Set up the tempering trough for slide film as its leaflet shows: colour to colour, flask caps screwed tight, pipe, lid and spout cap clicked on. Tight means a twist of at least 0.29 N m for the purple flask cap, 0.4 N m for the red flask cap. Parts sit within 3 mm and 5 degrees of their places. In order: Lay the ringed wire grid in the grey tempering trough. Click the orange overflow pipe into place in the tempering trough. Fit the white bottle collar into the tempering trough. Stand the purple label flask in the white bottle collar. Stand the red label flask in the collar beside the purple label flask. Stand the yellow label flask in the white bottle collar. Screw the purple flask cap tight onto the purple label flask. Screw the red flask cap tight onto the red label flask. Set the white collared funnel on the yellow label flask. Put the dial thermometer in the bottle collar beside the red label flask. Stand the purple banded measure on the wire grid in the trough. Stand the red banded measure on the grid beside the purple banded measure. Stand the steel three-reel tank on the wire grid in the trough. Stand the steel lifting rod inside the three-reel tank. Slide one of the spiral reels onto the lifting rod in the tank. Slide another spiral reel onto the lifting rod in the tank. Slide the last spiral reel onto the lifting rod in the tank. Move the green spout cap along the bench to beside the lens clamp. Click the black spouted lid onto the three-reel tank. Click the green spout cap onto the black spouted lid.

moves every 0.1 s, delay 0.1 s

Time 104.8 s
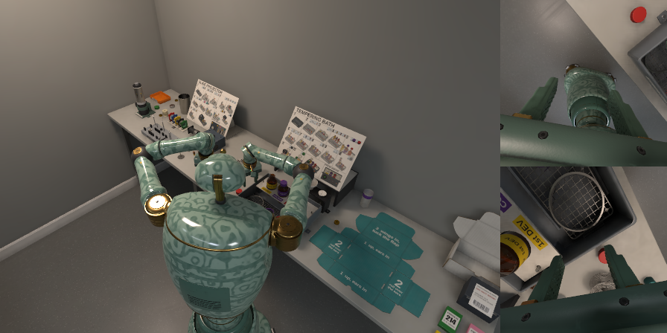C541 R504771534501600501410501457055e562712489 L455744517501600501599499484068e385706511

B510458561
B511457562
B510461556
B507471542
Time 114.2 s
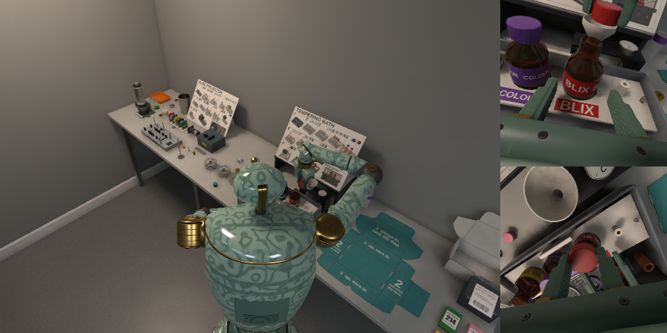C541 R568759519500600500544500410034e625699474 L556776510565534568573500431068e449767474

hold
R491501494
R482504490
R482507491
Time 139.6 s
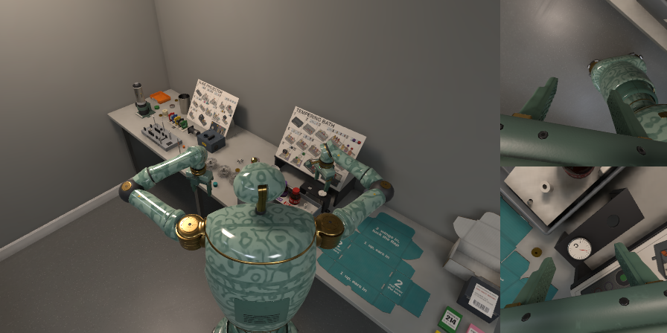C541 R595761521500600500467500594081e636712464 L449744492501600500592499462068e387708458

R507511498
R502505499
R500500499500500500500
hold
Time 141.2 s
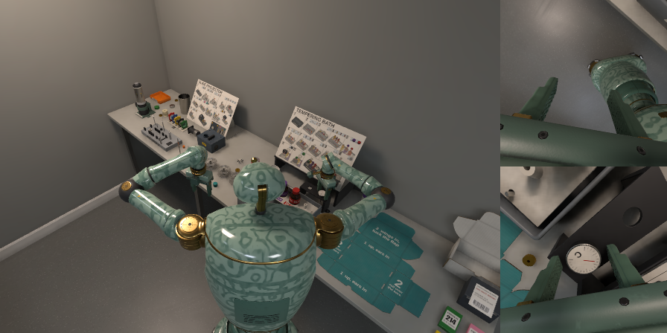C541 R597776520500600499469501595062e638719461 L449744493501600500592499462068e388708459

hold
hold
hold
R500490499500500500496
R500475499
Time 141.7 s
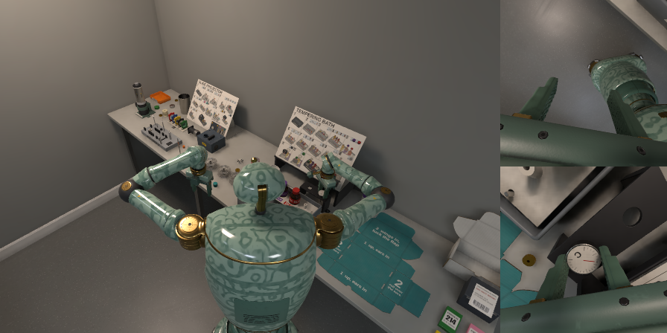C541 R597776520500600499469501595042e638719461 L449744493501600500592499462068e388708459

R500459499
R499448499
R492450493500505500500
R482461484500512500500
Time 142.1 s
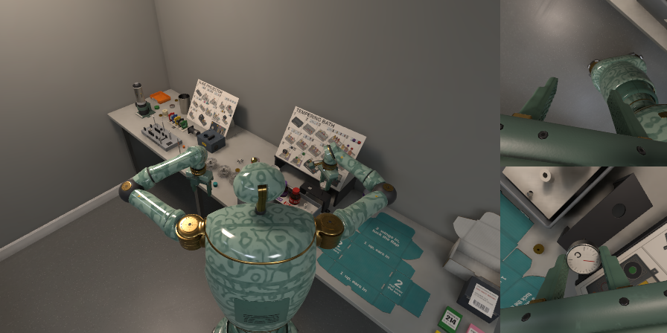C541 R597758520500600500470500595042e638713461 L449744493501600500592499462068e388708459

R471478473499519500500
R462493466499524500500
R460502464499525500500
R464504467499523500500
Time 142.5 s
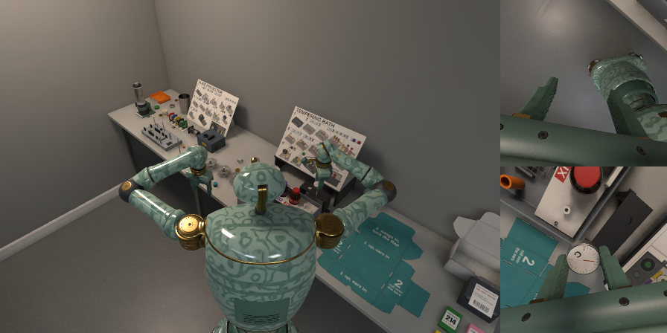C541 R584751509501600500498500600042e638710462 L449744493501600500592499462068e388708459

R471503474499519501500
R479503481499514501500
R487502488499509501500
hold
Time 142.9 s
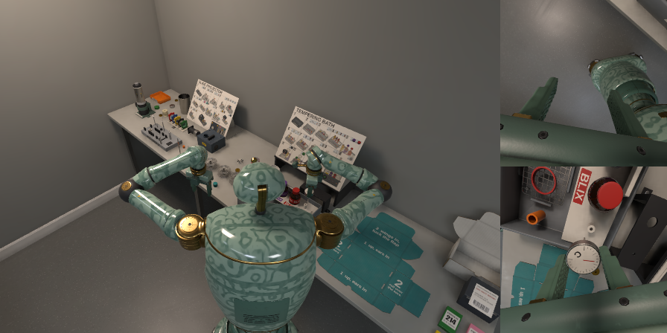C541 R574752499500600499522501598042e635713465 L449744493501600500592499462068e388708459

R499500498
hold
hold
R501501505501500501500
R502504513501500502500
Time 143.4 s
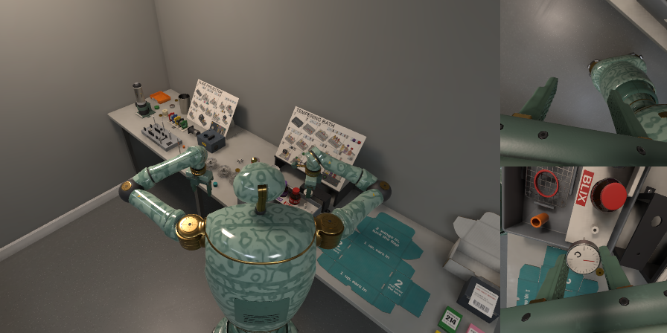C541 R573752498500600499524501597042e635714466 L449744493501600500592499462068e388708459

R503507515501500502500
R502509511501500502500
R501509506
R501508502
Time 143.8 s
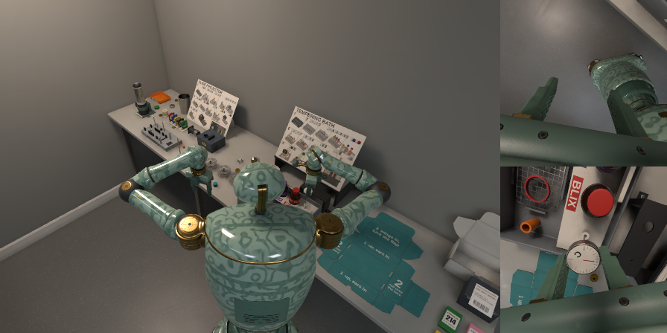C541 R574755504497600500524501597042e635716466 L449744493501600500592499462068e388708459

R500507500
R500506499
R500504499
hold
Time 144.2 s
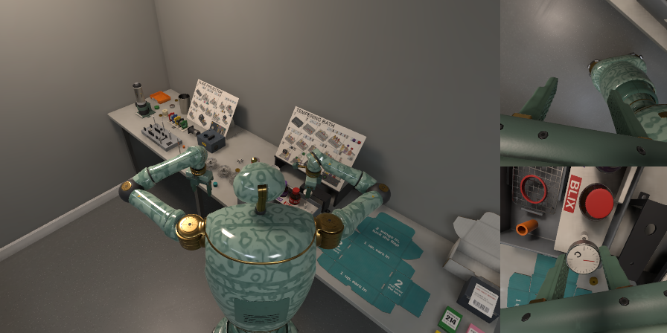C541 R574758504497600500524501597042e635717465 L449744493501600500592499462068e388708459

R500500500
hold
hold
R500506499
R500517499
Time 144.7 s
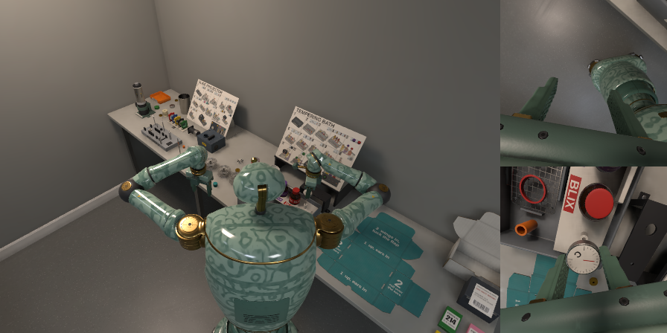C541 R574759504497600500524501597042e635718465 L449744493501600500592499462068e388708459

R500525500
R500528500
R500526500
R500523499
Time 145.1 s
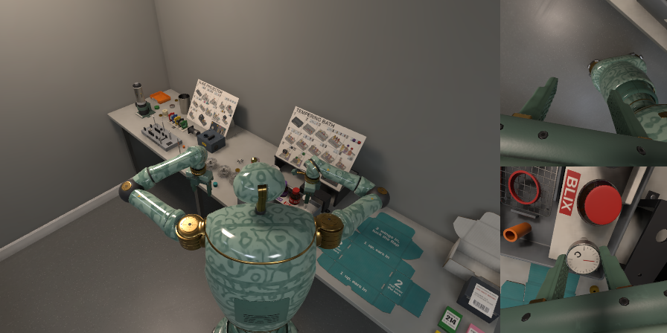C541 R574769504497600500524501597042e636722465 L449744493501600500592499462068e388708459

R500518499
R500513499
R500507500
R500503500
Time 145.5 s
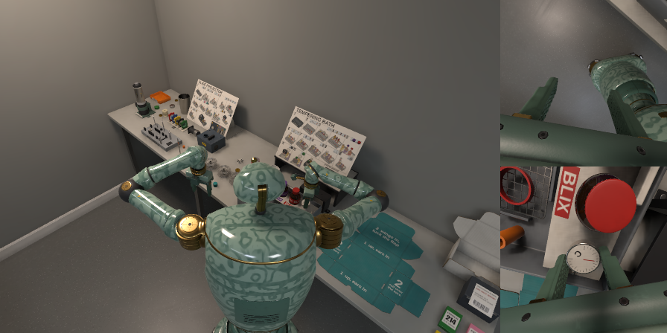C541 R574776504497600500524501597042e636726464 L449744492501600500592499462068e388708459

hold
hold
R500500500
hold
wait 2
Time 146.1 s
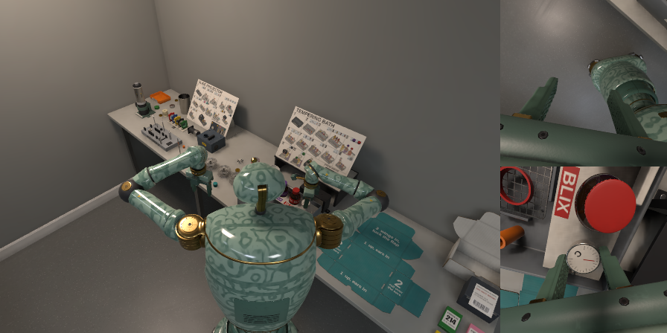C541 R574776504497600500524501597042e636726464 L449744492501600500592499462068e388708459

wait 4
R500500500500500500528
hold
hold
R500499499
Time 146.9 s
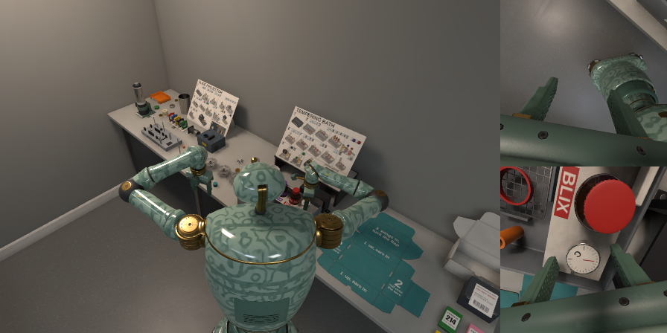C541 R574776504497600500524501597070e636726464 L449744493501600500592499462068e388708459

hold
R502489499
R505477498
R520474493
R540480486500499500500
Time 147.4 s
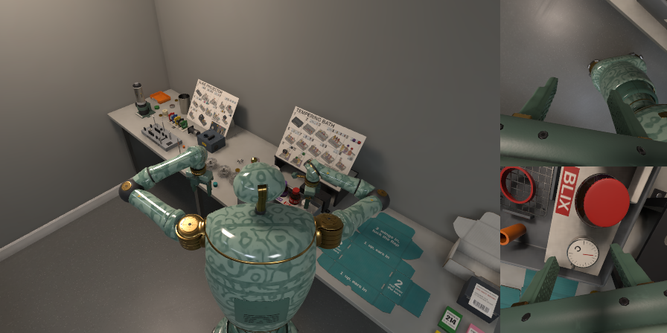C541 R575772504497600500524501597070e636724463 L449744493501600500592499462068e388708459

R554489481500499499500
R558496480
R560499485
R561499491500499499500
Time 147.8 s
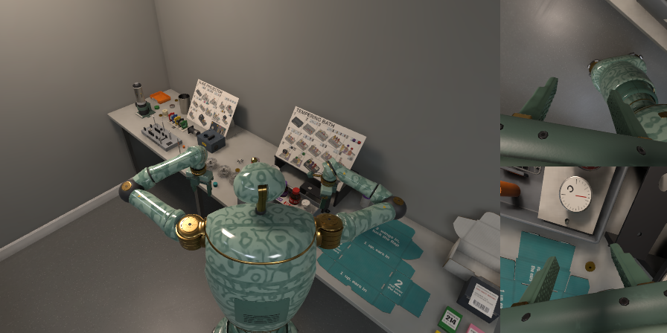C541 R595766497497600500523500597070e646719446 L449744492501600500592499462068e388708458

R562499501
R561499510
R559499519499499498500
R557499526
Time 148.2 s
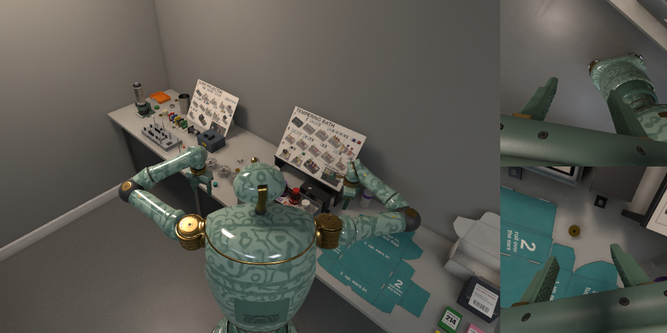C541 R620766497497600500522500598070e650716431 L449744492501600500592499462068e387708458

R554499532500499498500
R551499535
R546499535
R540499534501500498500
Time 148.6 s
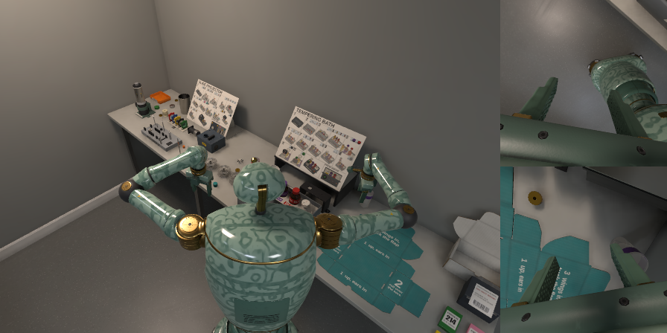C541 R643766509499600499521501598070e649717437 L449744492501600500592499462068e388708458

R530499528e490496530
R521499521500499498500e490496524
R512498513
R504500505
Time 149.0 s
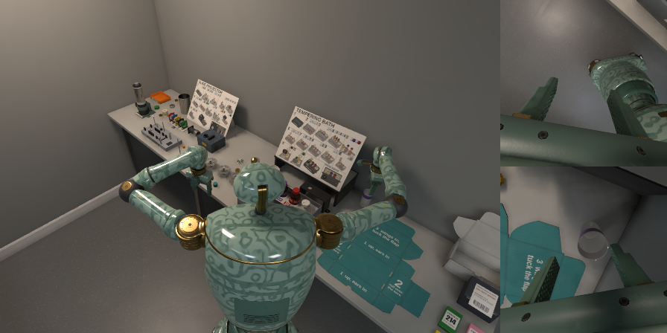C541 R657765520500600499520501598070e645717449 L449744493501600500592499462068e388708459

R501500501
hold
hold
hold
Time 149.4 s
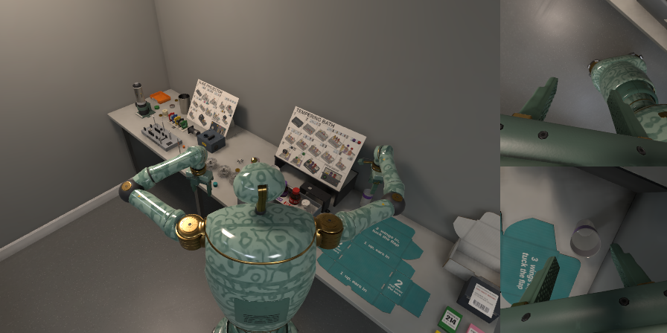C541 R658765521500600499520501598070e644717451 L449744493501600500592499462068e388708459

hold
R499500501
hold
hold
hold
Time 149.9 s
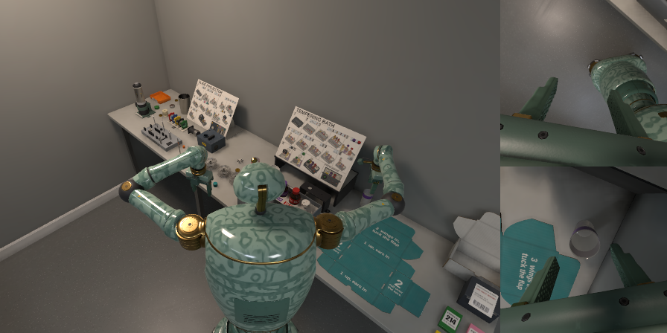C541 R658766522501600499520501598070e644717451 L449744493501600500592499462068e388708459

R501511500
R501522501501500500500
R501528501
R500526500
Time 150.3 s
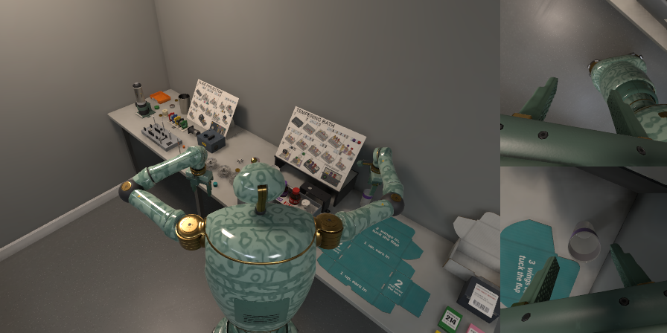C541 R658770522501600499520500598070e644718451 L449744493501600500592499462068e388708459

R500522499
R500516499
R500509500
hold
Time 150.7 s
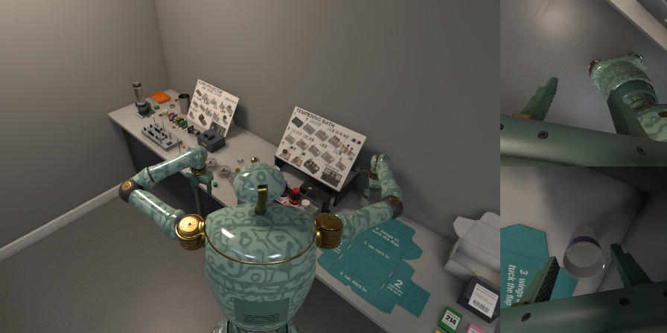C541 R658780522501600500520500598070e644722451 L449744493501600500592499462068e388708459

hold
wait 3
R501499499
hold
hold
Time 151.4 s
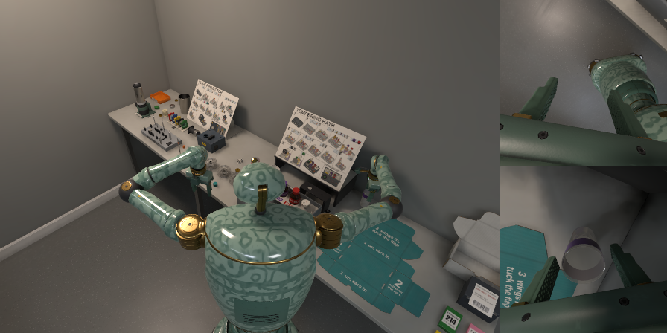C541 R658780522501600500520500598070e644722451 L449744493501600500592499462068e388708459

hold
R500499499500500500476
hold
hold
R499500500500500500496
